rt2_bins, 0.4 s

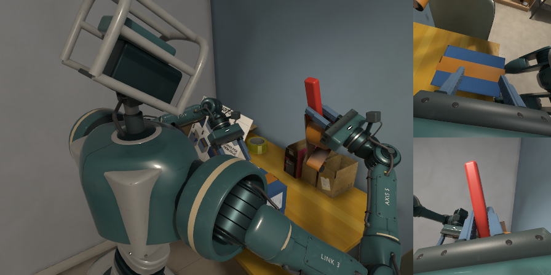R 478 -181 453, 10 91 41, 92 -25 32, 22. L 378 9 258, -17 -66 -73, -97 26 0, 70. Base. Camera -230 -457 756, 63 62 -46, 67 -74 -7

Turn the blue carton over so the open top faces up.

0 140 143 109 87 146 119 254 128 128 128 128 128 128 92 128 128 128
